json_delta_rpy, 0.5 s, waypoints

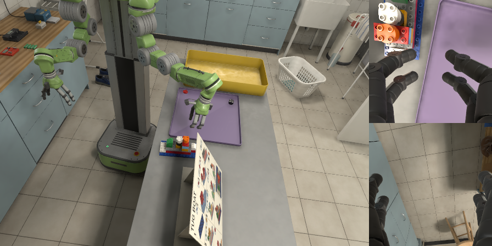R 427 -166 107, 0 0 -100, 0 100 0, 126, tips 18 -74 147, 18 74 147, -18 74 147, -18 -74 147. L 398 582 133, 8 -19 -98, -96 -30 -2, 38, tips 18 27 146, 18 -27 146, -18 -26 146, -18 26 146. Base. Camera 1301 673 1044, -69 -11 -71, -24 97 8

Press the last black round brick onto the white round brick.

{"right": {"position": {"x": 0.4, "y": -0.2, "z": -0.3}}, "left": {"position": {"x": -166.5, "y": 74.7, "z": -26.9}, "rotation": {"roll": -0.2, "pitch": 0.9, "yaw": 11.4}, "thumb": {"thumb_x": 0.0, "thumb_y": 0.6, "thumb_z": 0.4}, "index": {"index_x": 0.0, "index_y": -0.6, "index_z": 0.3}, "middle": {"middle_x": 0.0, "middle_y": -1.2, "middle_z": 0.4}, "ring": {"ring_x": 0.0, "ring_y": 1.2, "ring_z": 0.4}}, "base": {"forward": 0.2, "left": 0.1, "turn_left": 0.0}}
